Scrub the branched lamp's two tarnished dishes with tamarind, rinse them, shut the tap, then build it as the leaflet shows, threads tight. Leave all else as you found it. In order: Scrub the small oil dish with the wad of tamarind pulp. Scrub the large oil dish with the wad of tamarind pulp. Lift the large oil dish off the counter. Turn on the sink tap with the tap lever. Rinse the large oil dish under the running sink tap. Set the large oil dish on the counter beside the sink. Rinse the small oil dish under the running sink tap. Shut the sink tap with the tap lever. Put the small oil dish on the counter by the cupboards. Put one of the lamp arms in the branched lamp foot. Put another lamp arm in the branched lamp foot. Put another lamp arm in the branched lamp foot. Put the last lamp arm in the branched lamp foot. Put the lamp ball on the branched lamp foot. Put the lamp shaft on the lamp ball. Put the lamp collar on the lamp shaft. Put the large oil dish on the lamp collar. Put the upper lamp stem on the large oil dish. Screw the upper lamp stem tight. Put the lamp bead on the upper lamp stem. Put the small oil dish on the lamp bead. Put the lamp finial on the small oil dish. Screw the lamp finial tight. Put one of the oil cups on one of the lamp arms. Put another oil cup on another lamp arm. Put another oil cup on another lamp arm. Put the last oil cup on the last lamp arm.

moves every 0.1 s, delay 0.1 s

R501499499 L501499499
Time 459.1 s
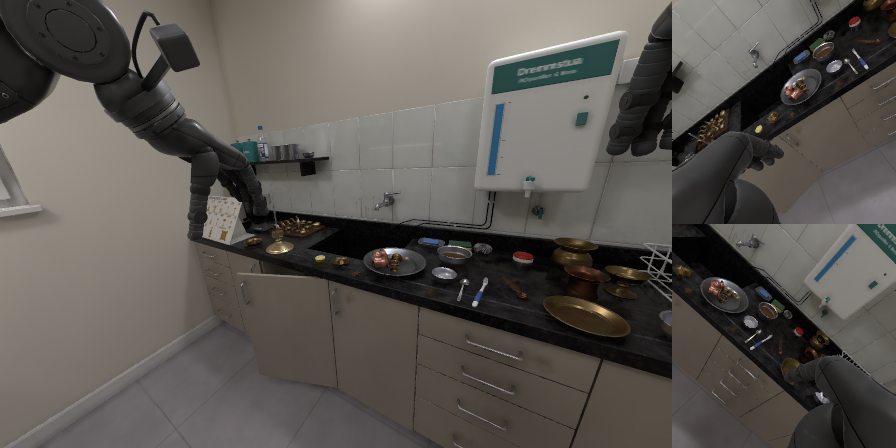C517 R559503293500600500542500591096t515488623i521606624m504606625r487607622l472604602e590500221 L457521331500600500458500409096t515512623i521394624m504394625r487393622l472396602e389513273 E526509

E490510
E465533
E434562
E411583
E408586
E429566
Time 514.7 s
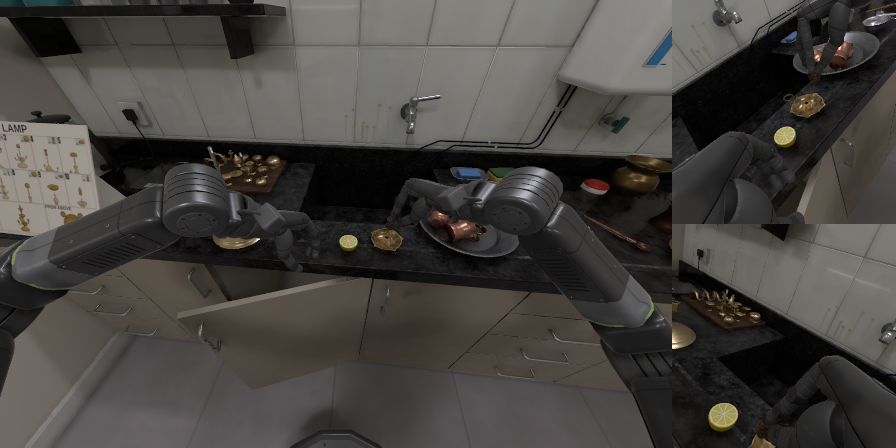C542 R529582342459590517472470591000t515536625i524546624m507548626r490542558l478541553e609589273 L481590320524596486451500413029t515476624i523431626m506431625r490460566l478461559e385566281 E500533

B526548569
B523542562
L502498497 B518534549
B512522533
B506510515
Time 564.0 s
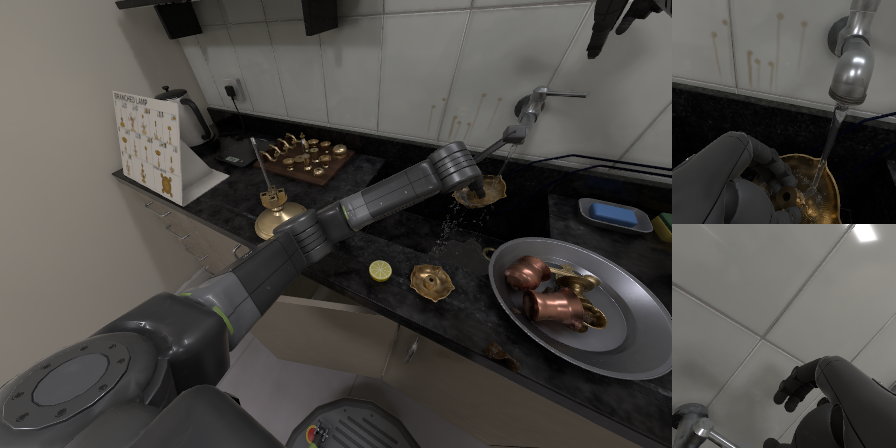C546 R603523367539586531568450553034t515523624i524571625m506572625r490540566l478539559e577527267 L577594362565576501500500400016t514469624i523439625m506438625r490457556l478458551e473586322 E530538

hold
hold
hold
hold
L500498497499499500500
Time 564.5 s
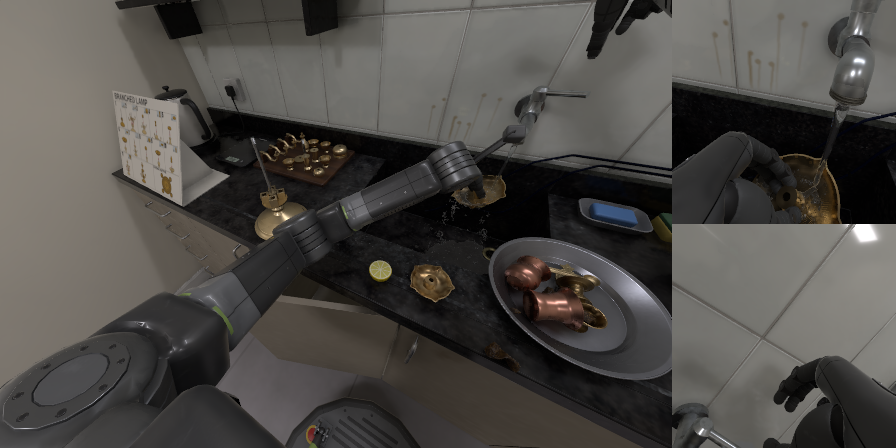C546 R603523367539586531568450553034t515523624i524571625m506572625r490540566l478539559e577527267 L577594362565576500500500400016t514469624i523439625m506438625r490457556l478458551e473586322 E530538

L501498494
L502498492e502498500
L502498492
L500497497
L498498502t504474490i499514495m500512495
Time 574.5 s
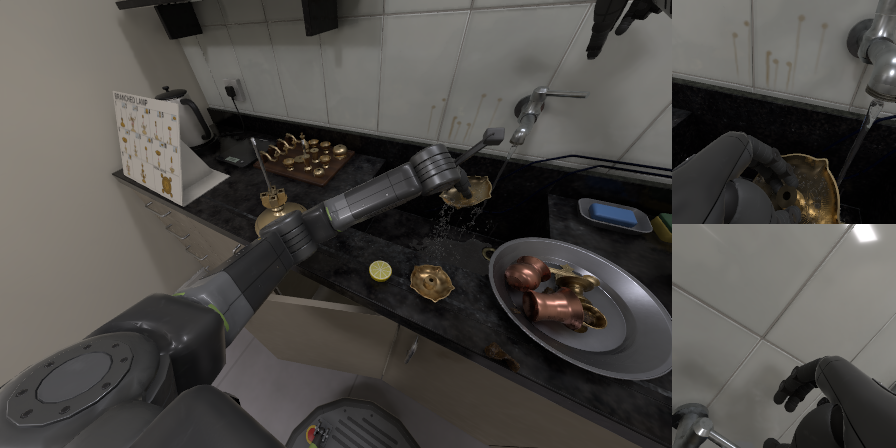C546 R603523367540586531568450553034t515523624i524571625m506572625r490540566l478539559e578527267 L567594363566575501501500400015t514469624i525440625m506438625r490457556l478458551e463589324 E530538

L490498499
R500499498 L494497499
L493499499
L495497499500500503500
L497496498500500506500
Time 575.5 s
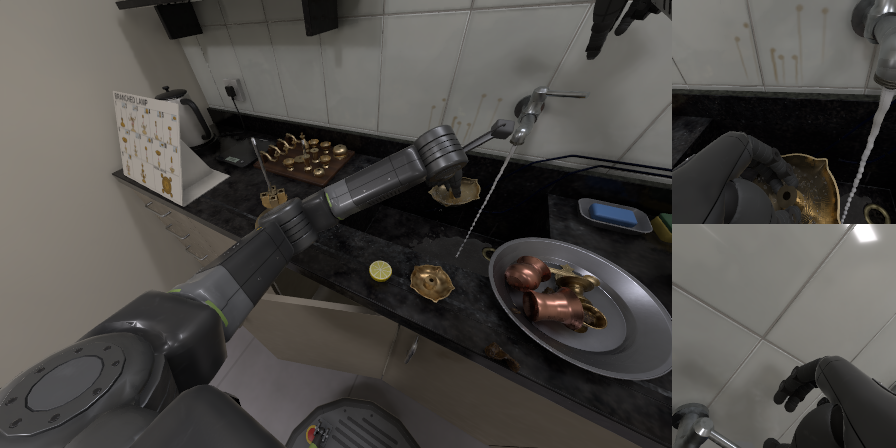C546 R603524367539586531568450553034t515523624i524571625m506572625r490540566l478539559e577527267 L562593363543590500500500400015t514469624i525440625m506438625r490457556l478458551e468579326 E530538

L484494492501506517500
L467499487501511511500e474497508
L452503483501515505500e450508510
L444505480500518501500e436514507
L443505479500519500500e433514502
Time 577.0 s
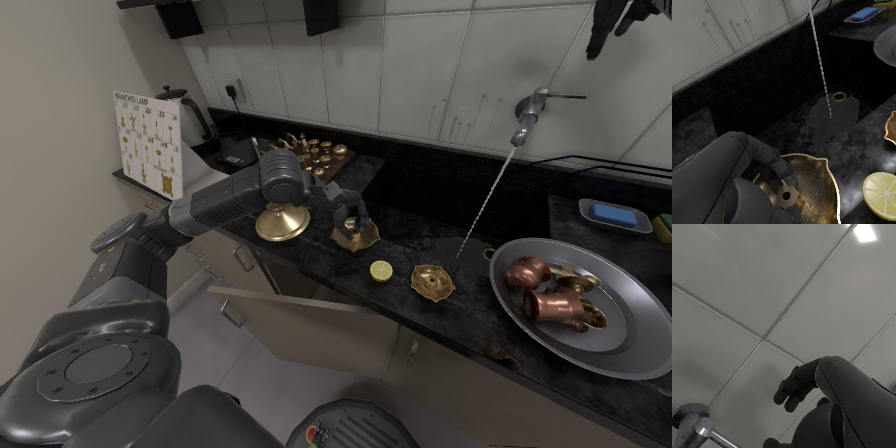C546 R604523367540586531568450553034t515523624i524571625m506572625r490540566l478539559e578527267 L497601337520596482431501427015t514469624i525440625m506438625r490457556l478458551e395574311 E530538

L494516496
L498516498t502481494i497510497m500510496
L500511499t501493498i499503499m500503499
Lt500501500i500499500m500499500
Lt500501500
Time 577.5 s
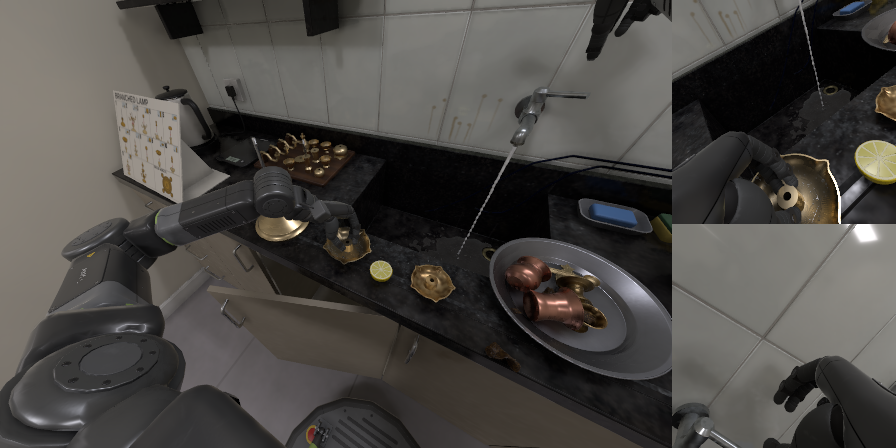C546 R604524368539586531568450553034t515523624i524571625m506572625r490540566l478539559e578527267 L495607336521596481430501429017t514470624i525439626m506437625r490457556l478458551e392574308 E530538

Lt500501500i500498500m500498500
Lt500502500i500498500m500497500
Lt500505500i500493500m500494500r500501501l500501501
Lt501505500i499493500r500502504l500501504
Lt501502500i499496500m500498500r500501503l500501503
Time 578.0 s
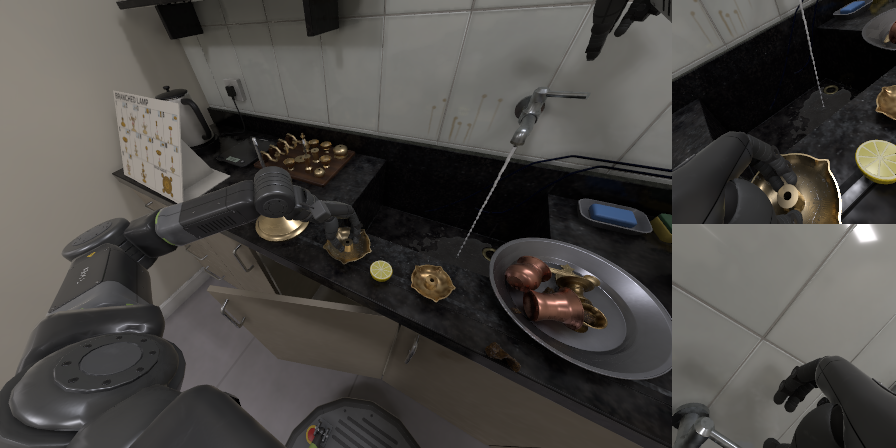C546 R604524368539586531568450553034t515523624i524571625m506572625r490540566l478539559e578527267 L495607336520596481430501429029t514475624i525432626m506431625r490458558l478459552e392574308 E530538

Lr500501506l501501506
Lr500501505
Lr500501505
Lr500500502l500500502
Lr500500502
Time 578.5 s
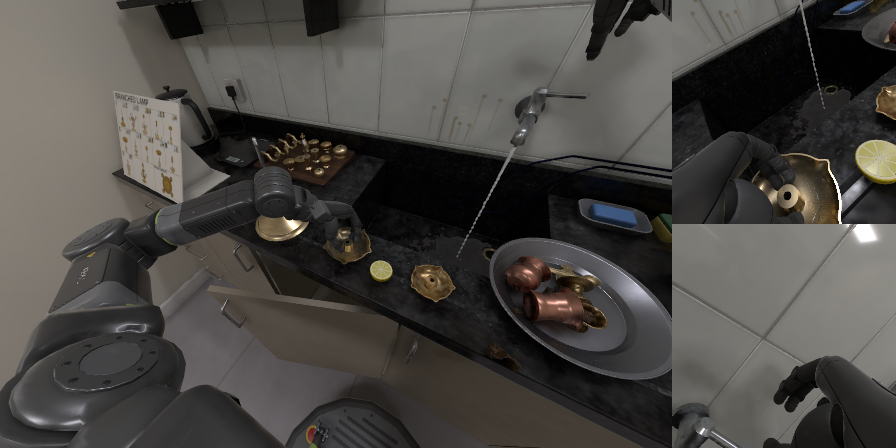C546 R604524368539586531568450553034t515523624i524571625m506572625r490540566l478539559e578527267 L495607336520596481430501429029t515475624i524431626m506431625r490460565l479460559e392574308 E530538

Ll500501501
hold
hold
hold
L501499499
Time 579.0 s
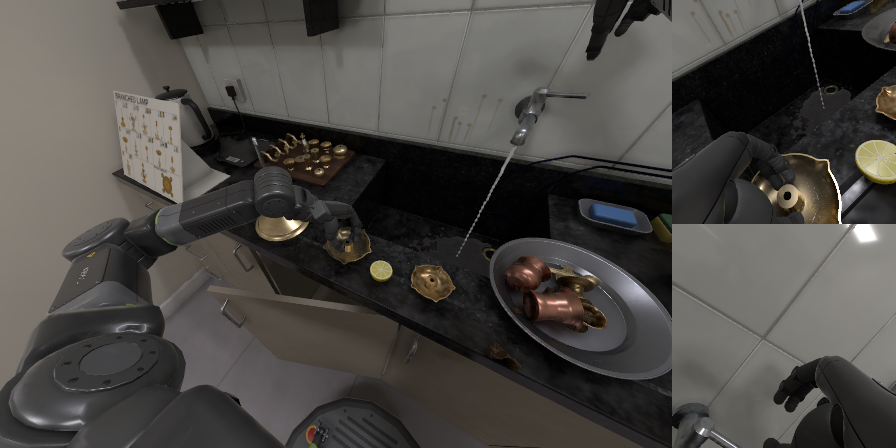C546 R604524368540586531568450553034t515523624i524571625m506572625r490540566l478539559e578527267 L495607336520596481430501429029t515475624i524431626m506431625r490460566l479461560e392574308 E530538

hold
hold
hold
hold
hold
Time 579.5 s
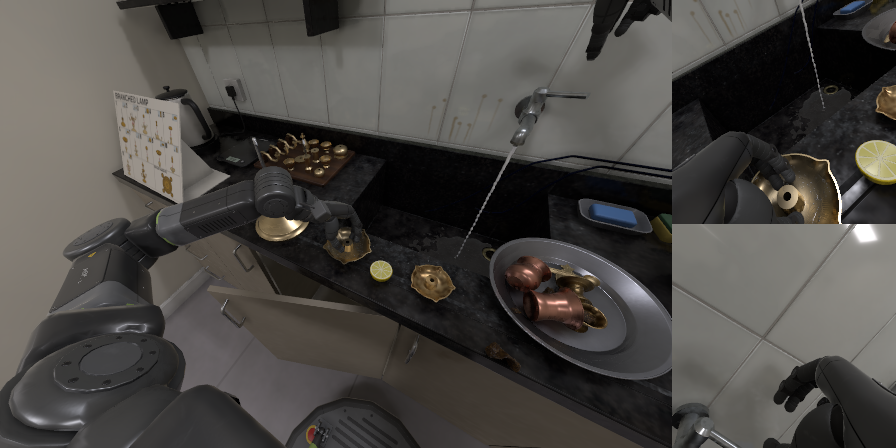C546 R604524368540586531568450553034t515523624i524571625m506572625r490540566l478539559e578527267 L495608336520596481430501429029t515475624i524431626m506431625r490460566l479461560e392574309 E530538

L502486498500501500500
L505475495500502500500
L517472486500507500500
L530481475500512500500
L543490469500516500500
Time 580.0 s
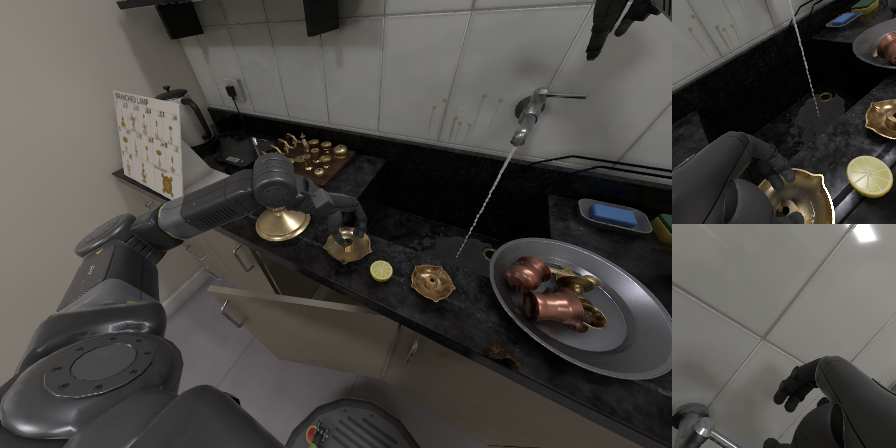C546 R604523368540586531568449553034t515523624i524571625m506572625r490540566l478539559e578527267 L501599331519596479424501435029t515475624i524431626m506431625r490460566l479461560e399576313 E530538

L548496468500517501500e550517526
L551499469500518501500
L552500470501518500500
L551501470500518500500
L548501471500516500500
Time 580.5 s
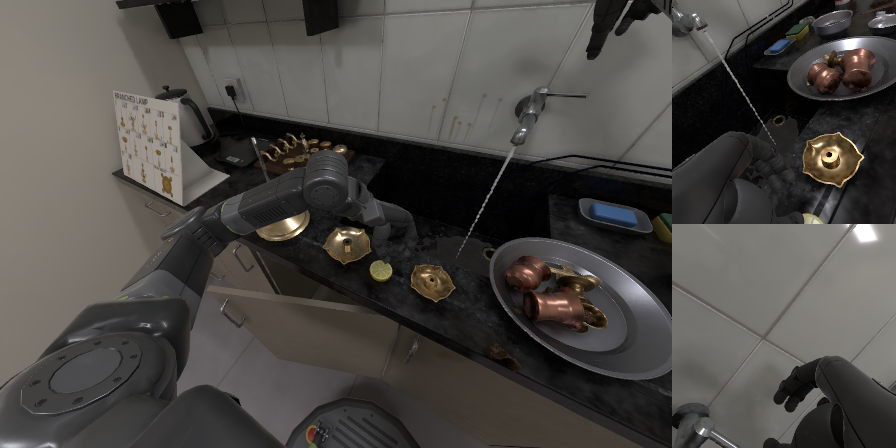C546 R603523367539586531568450553034t515523624i524571625m506572625r490540566l478539559e577527267 L524599317511596475408500460029t515475624i524431626m506431625r490460566l479461560e425584324 E530538

L539501474500514500500
L528500480501510500500
L515500489
hold
hold
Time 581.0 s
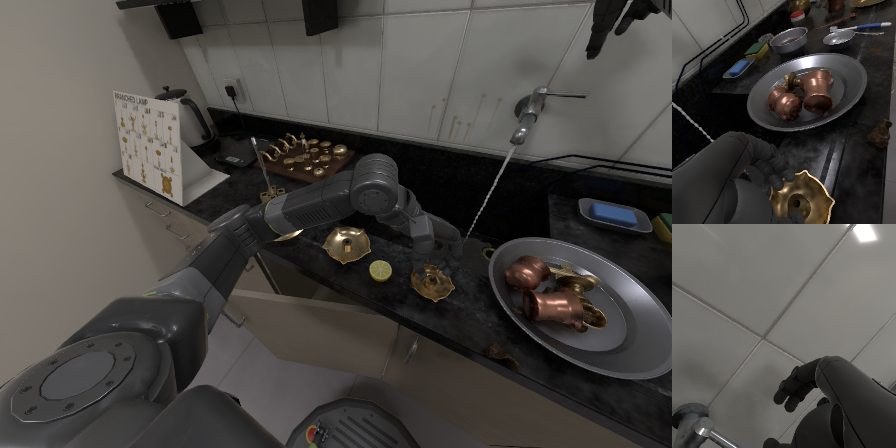C546 R603523367539586531568450553034t515523624i524571625m506572625r490540566l478539559e577527267 L537599310507596474404499474029t515475624i524431626m506431625r490460566l479461560e439585327 E530538

L499499499
hold
hold
hold
L501508499
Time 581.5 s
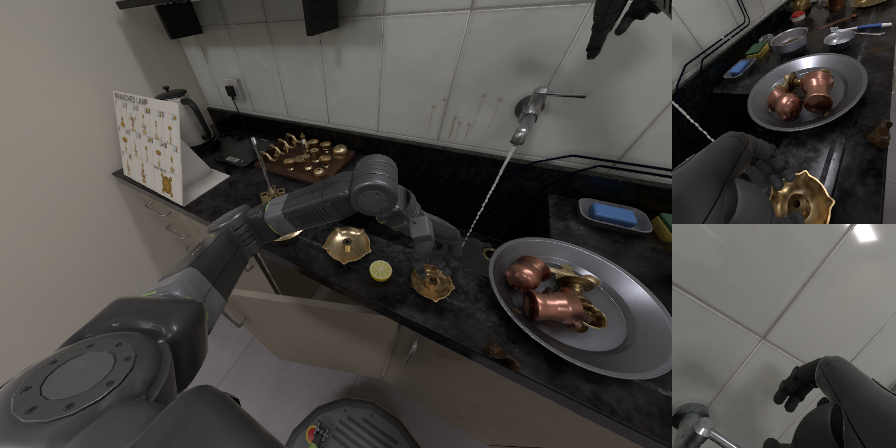C546 R603523367539586531568450553034t515523624i524571625m506572625r490540566l478539559e577527267 L536599309507596474404500473029t515475624i524431626m506431625r490460566l479461560e439585327 E530538

L501516498499501499500
L501521498
L500518499500500499500
L500511499
hold
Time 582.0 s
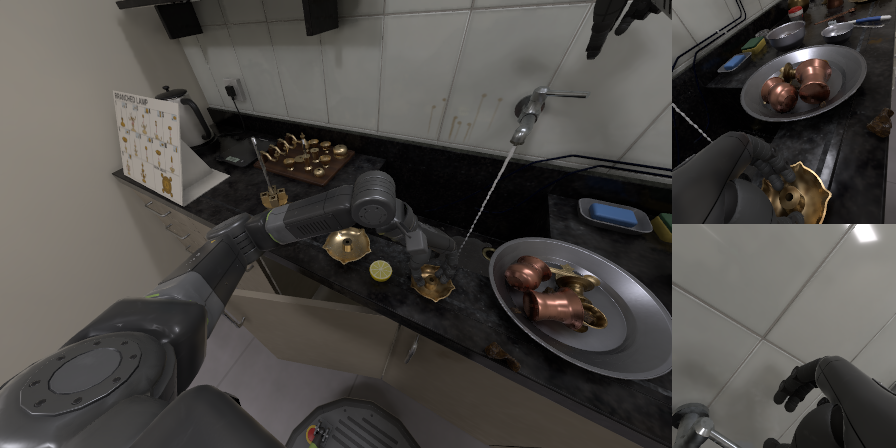C546 R603523367539586531568450553034t515523624i524571625m506572625r490540566l478539559e577527267 L537608309508596473403501474029t515475624i524431626m506431625r490460566l479461560e437590324 E530538

hold
Lt500497500i500504500m500502500
Lt500495500i500506500m500505500
Li500506500
Lt500496500i500506500m500505500
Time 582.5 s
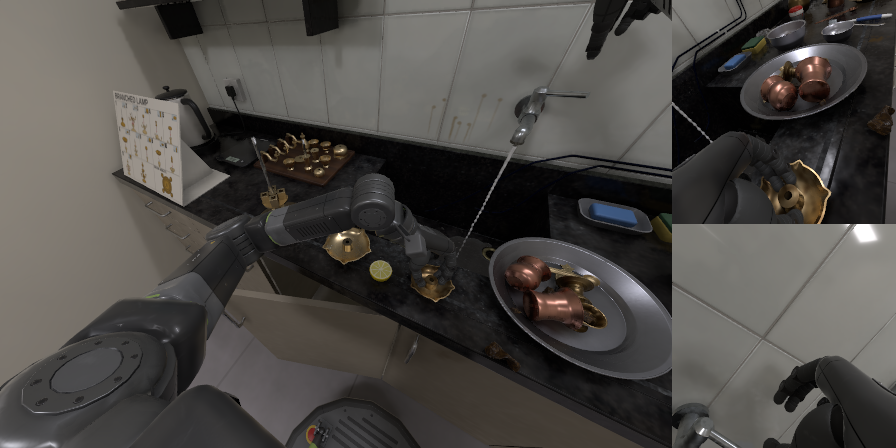C546 R603523367539586531568450553034t515523624i524571625m506572625r490540566l478539559e577527267 L537608309508596473403501474021t515471624i524436626m506435625r490460566l479461560e437590324 E530538

Lt500496500i500502500m500499500
Lt500497499i499503499m500502499
Lt501487496i498507497m500506497r500500498l500499498
Lt502479493i498512496m500511496r500500497l501500497
Lt503476491i498513495m499512495l501499497
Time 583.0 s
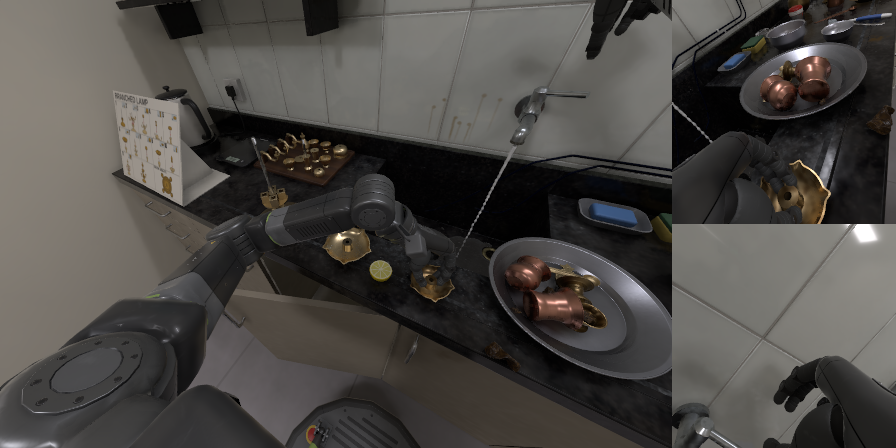C546 R603523367539586531568450553034t515523624i524571625m506572625r490540566l478539559e577527267 L537608309508596473403501474017t515469624i524438625m506436625r490460564l479461558e437590324 E530538

Li498513496r500500497l501499497
Lt503476491m499512496r500500497
Lr500500497l500500498
Lr500500497l500500498
hold
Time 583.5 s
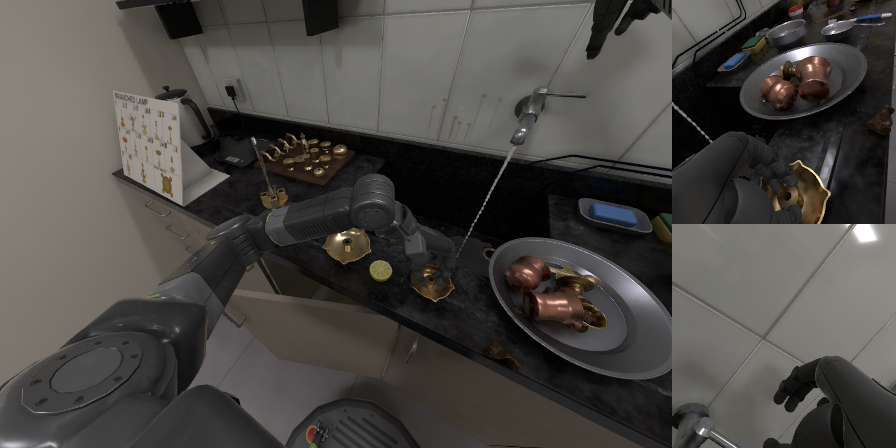C546 R603523367539586531568450553034t515523624i524571625m506572625r490540566l478539559e577527267 L537608309508596473403501474015t515469624i524439625m506437625r490460560l479460554e437590324 E530538

L501493500t502476491m500512495r500499497l500499498
L501481502499499500500
L506474511498496500500
L514478527495490499500r499499499l500499499
L520486540493485498500
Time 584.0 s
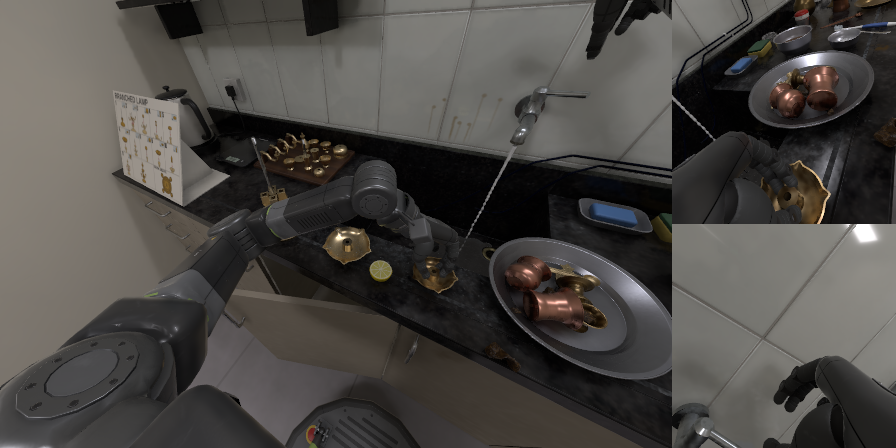C546 R603523367540586531568450553034t515523624i524571625m506572625r490540566l478539559e577527267 L539601314510595471405500468015t515469624i524439625m506437625r490459557l479459552e440587326 E530538

L523491547491483496500
L524493549492482495500r500499499l500500499
L524494549492482495500e516497502
L523494549493482495500e517495502
L523494549492482494500
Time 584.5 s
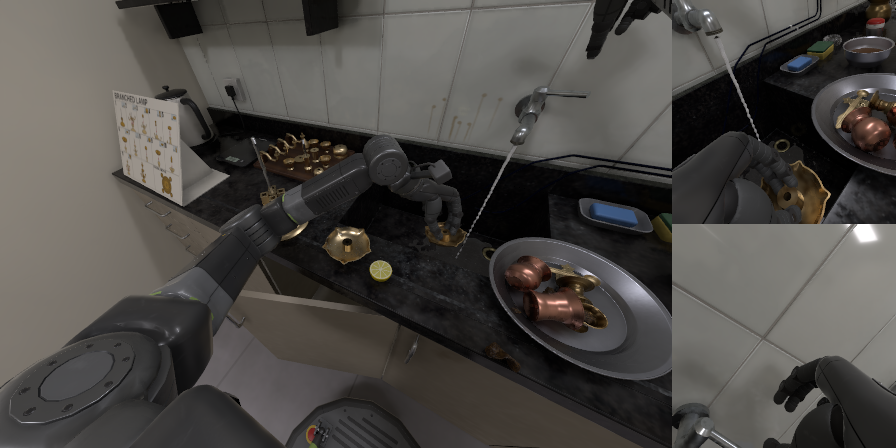C546 R603523367539586531568450553034t515523624i524571625m506572625r490540566l478539559e577527267 L551597338526589462418500443015t514469624i524439625m506437625r490458556l478458551e447585327 E530538

L523495549493482494500
L524495548493481493500
L524494548494481493500
L524494547495481492500
L524495541496484493500
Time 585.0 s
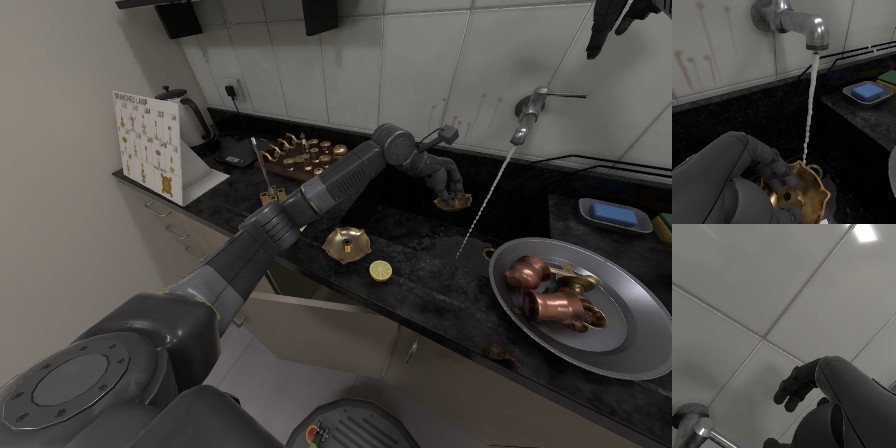C546 R603523367539586531568450553034t515523624i524571625m506572625r490540566l478539559e577527267 L563595362547580463439499421015t514469624i524439625m506437625r490458556l478458551e458583327 E530538

L526495529497487494500
L527495513498491496500
L527497498500494498500
L525498489
L523498486
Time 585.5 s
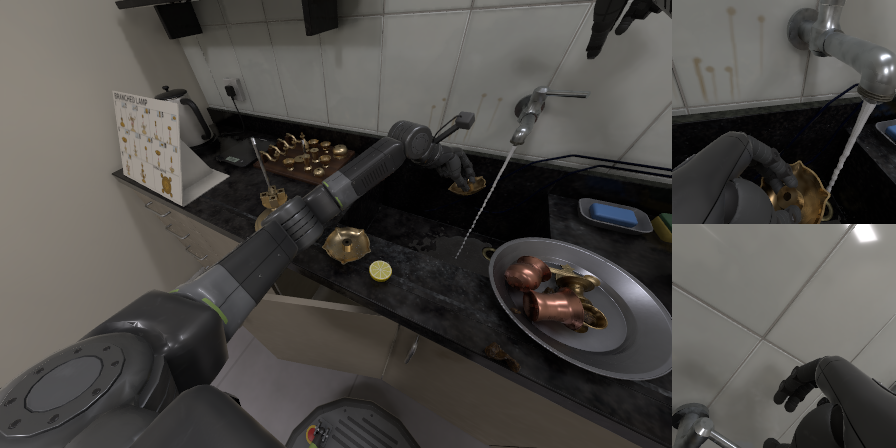C546 R603523367539586531568450553034t515523624i524571625m506572625r490540566l478539559e577527266 L575594368556576467450499413015t514469624i524439625m506437625r490458556l478458551e470581325 E530538

L517498489
L509498494500500499500
Lt503475490i498514495m500513494r500499500
L499498498
hold
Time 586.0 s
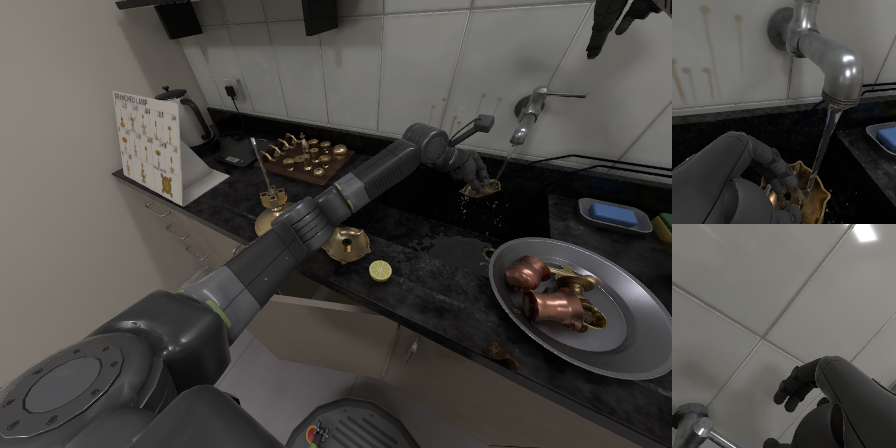C546 R603523367539586531568450553034t515523624i524571625m506572625r490540566l478539559e577527266 L580594366557576467450500413015t514469624i525440625m507437625r490457556l478458551e473581324 E530538

hold
hold
hold
hold
hold
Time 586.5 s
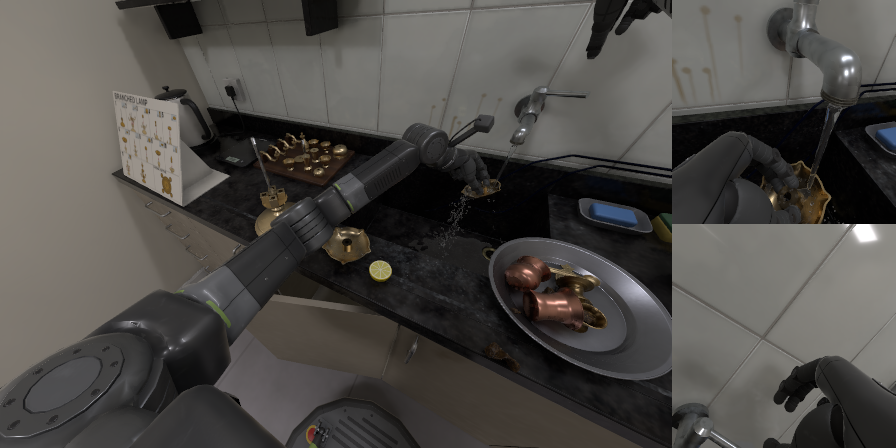C546 R603523367539586531568450553034t515523624i524571625m506572625r490540566l478539559e577527267 L580594366557576467450500413015t514469624i525440625m507437625r490457556l478458551e473581324 E530538

L498497496e498497502
L498497494
L498497494
L499498497
L500498501
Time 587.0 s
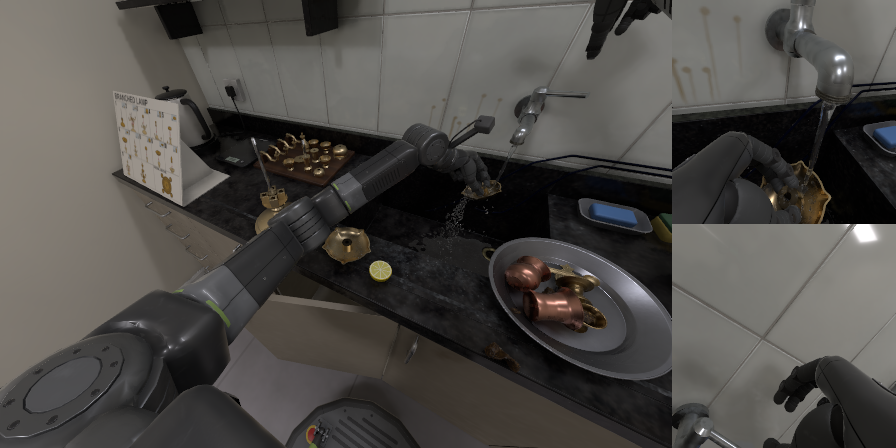C546 R603523367539586531568450553034t515523624i524571625m506572625r490540566l478539559e577527267 L579594364557576467450500413015t514469624i525440625m507437625r490457556l478458551e472581324 E530538

L502498504
L503498505
L504498505
hold
hold
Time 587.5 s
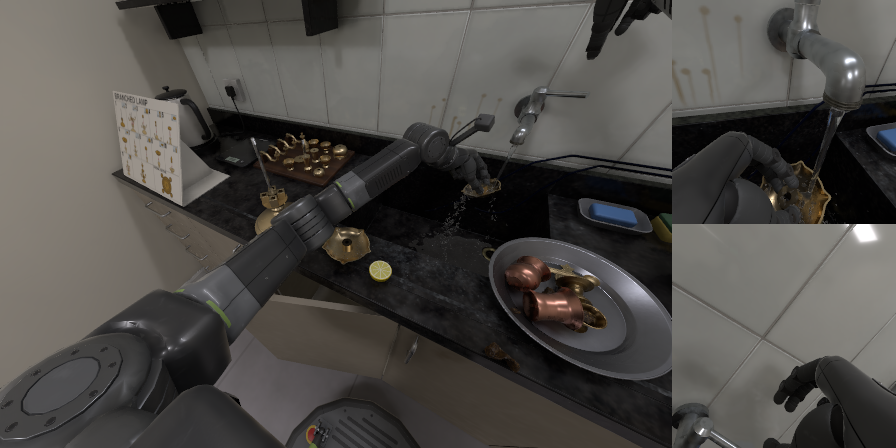C546 R603524367539586531568450553034t515523624i524571625m506572625r490540566l478539559e577527267 L581594367557576467450500413015t514469624i525440625m507437625r490457556l478458551e474579324 E530538

L498498497
L496498494
L495498492
L496498492
L497498495
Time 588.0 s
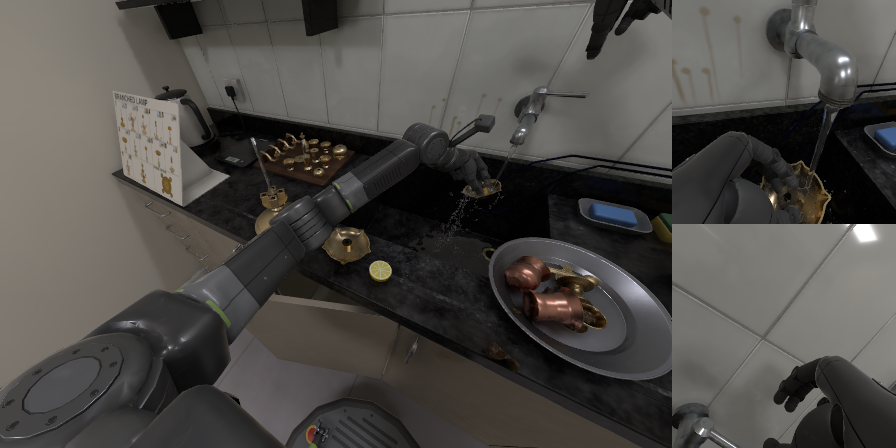C546 R603523367539586531568450553034t515523624i524571625m506572625r490540566l478539559e577527267 L580594365557576467451500413015t514469624i525440625m507437625r490457556l478458551e472581324 E530538

L499499498
L500499502
L501499504
hold
L500498501
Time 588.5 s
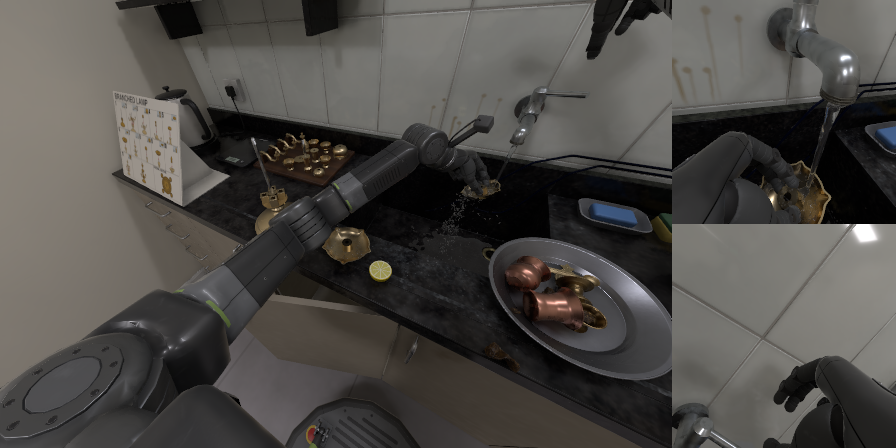C546 R603524367539586531568450553034t515523624i524571625m506572625r490540566l478539559e577527267 L580594366557576467450500413015t514469624i525440625m507437625r490457556l478458551e473580324 E530538

hold
hold
hold
hold
hold
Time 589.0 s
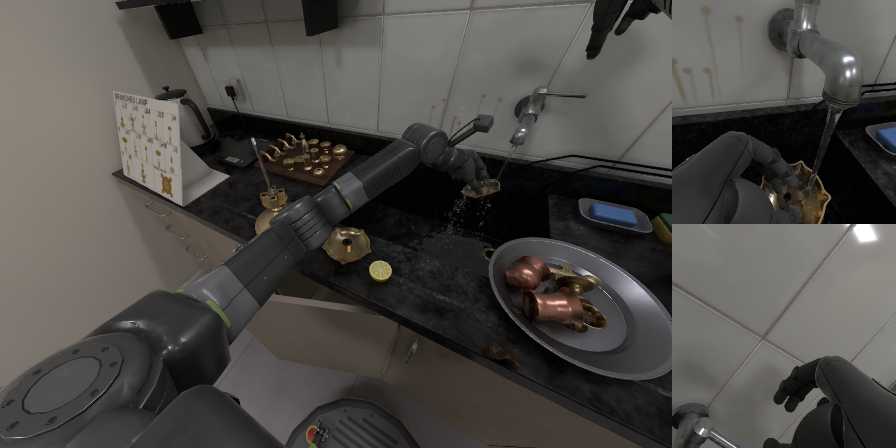C546 R603524367539586531568450553034t515523624i524571625m506572625r490540566l478539559e577527267 L580594366557576467450500413015t514469624i525440625m507437625r490457556l478458551e473580324 E530538

hold
hold
hold
hold
hold
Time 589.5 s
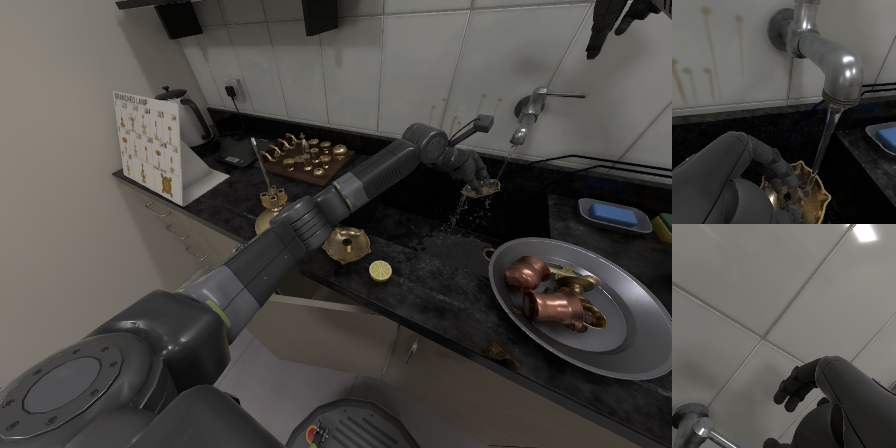C546 R603524367539586531568450553034t515523624i524571625m506572625r490540566l478539559e577527267 L580594366557576467450500413015t514469624i525440625m507437625r490457556l478458551e473580324 E530538

hold
hold
hold
hold
hold
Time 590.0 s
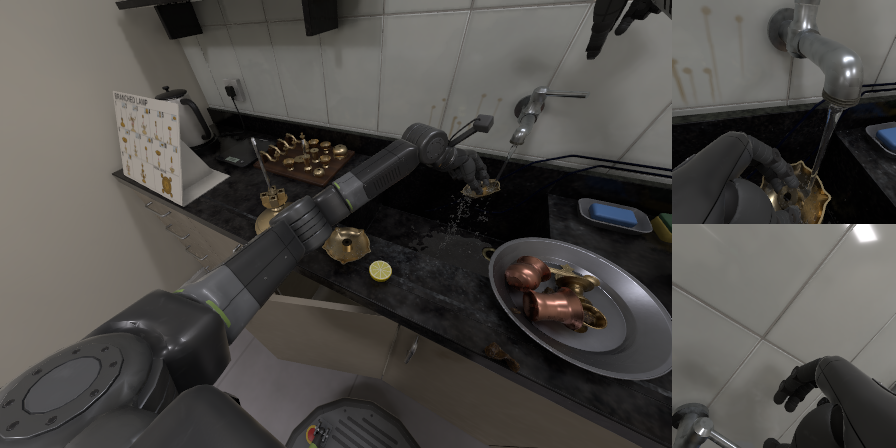C546 R603524367539586531568450553034t515523624i524571625m506572625r490540566l478539559e577527267 L580594366557576467450500413015t514469624i525440625m507437625r490457556l478458551e473580324 E530538

hold
hold
hold
hold
hold
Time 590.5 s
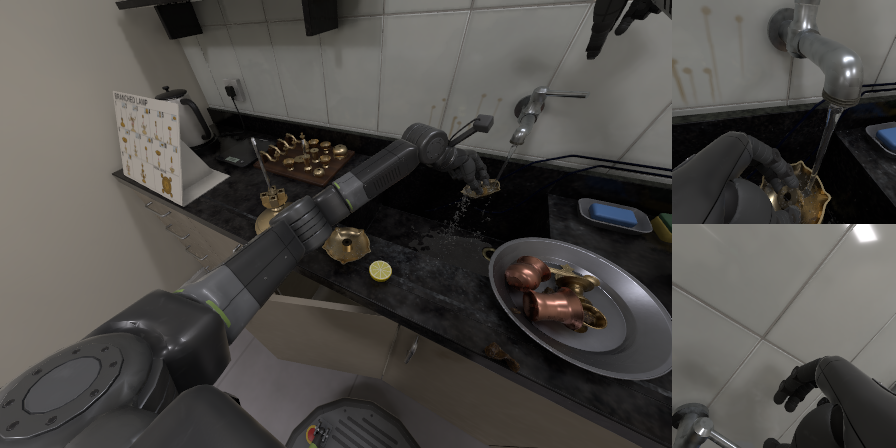C546 R603524367539586531568450553034t515523624i524571625m506572625r490540566l478539559e577527267 L580594366557576467450500413015t514469624i525440625m507437625r490457556l478458551e473580324 E530538

hold
hold
hold
hold
hold
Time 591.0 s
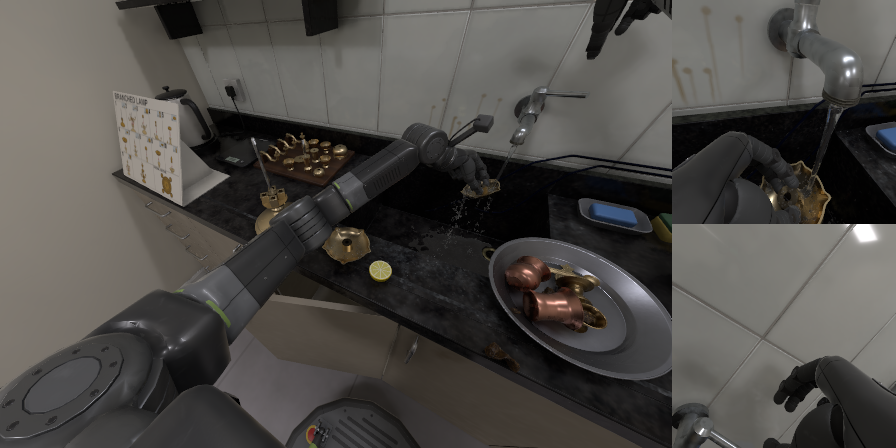C546 R603524367539586531568450553034t515523624i524571625m506572625r490540566l478539559e577527267 L580594366557576467450500413015t514469624i525440625m507437625r490457556l478458551e473580324 E530538

hold
hold
hold
hold
hold
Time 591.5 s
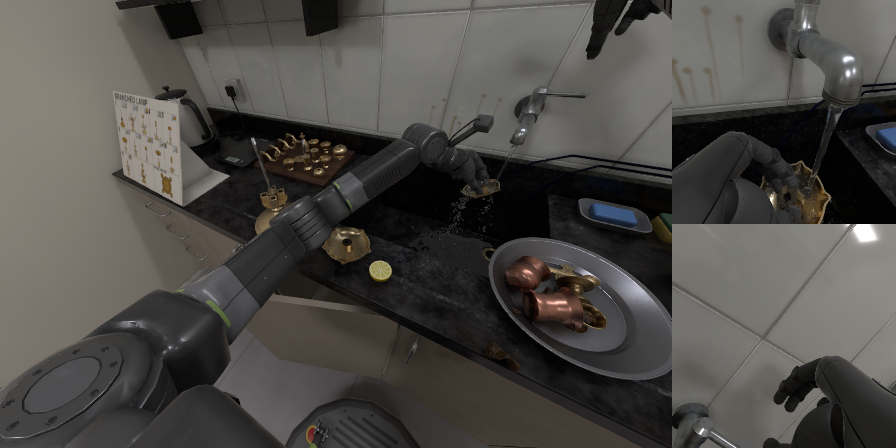C546 R603524367539586531568450553034t515523624i524571625m506572625r490540566l478539559e577527267 L580594366557576467450500413015t514469624i525440625m507437625r490457556l478458551e473580324 E530538

hold
hold
hold
hold
R501513498500499500500t500497500i500503500m500503500 L488498505
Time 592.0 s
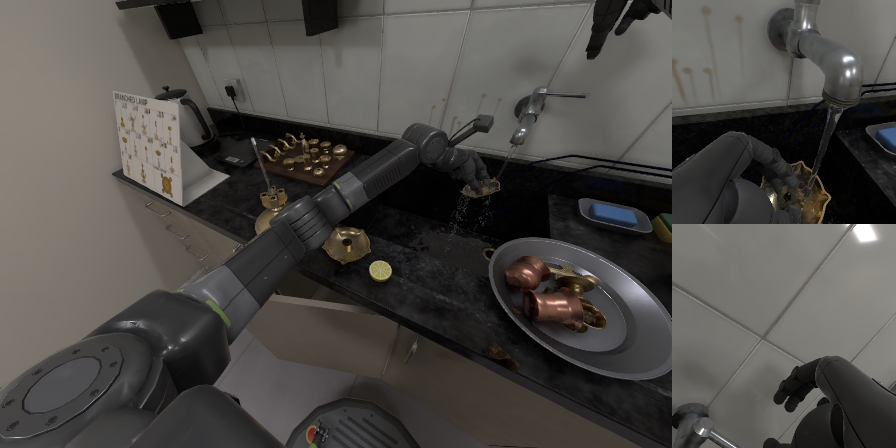C546 R603524367539586531568450553034t515523624i524571625m506572625r490540566l478539559e577527267 L580594366557576467450500413015t514469624i525440625m507437625r490457556l478458551e473580324 E530538

R502527499 L476498512
R503535499499498500500m500502500e520520496 L471498515
R501529500 L478498511
R501517498 L485498507
L491498503
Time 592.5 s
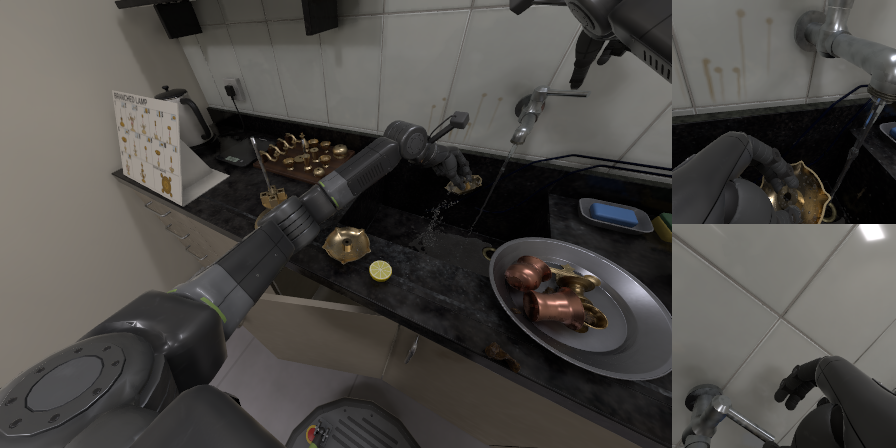C546 R604536367539587532567450555040t515520624i524574625m506574625r490540566l478539559e585534265 L569594371557575467451500413015t514469624i525440625m507437625r490457556l478458551e465581326 E530538

L493498502
L494498502501500500500
L496497501502500503500
L499496499504500507500
L501493498507500512500
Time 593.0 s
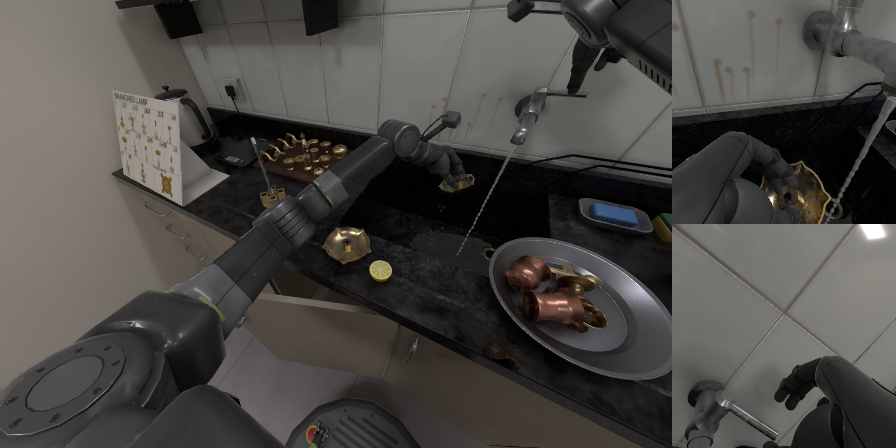C546 R604537367539587532567450555040t515520624i524574625m506574625r490540566l478539559e585534265 L567594373554578469450500413015t514469624i525440625m507437625r490457556l478458551e465580327 E530538

L501493498509500515500
L501491498511500517500
L499492497511500518500
L490493491509500516500e503482503
L477495484507500513500
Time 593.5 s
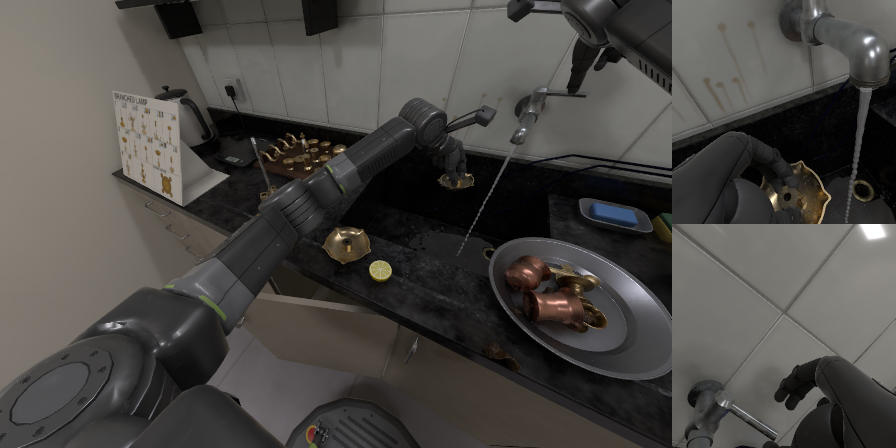C546 R604537367539587532567450555040t515520624i524574625m506574625r490540566l478539559e585534265 L566592372530594483450500413015t514469624i525440625m507437625r490457556l478458551e469571328 E530538

L462496475505500508500
L453497469502500503500
L447498467
L447499466
L448499466e448507499
